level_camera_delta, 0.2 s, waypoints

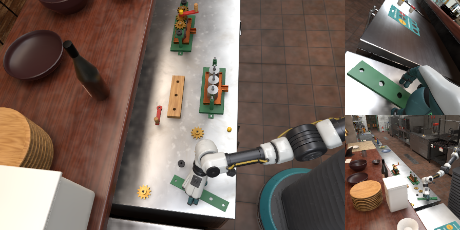R -12 1064 183, 0 100 0, -47 0 -88, 54, tips 15 12 124, 23 81 125, 6 81 125, -10 40 66, -21 39 59. Base. Camera 1078, -10 89 44, 99 11 0

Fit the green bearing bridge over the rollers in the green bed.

R501502500500500500501t500500500i500500500m500501500r499500500l500500499 B500500500
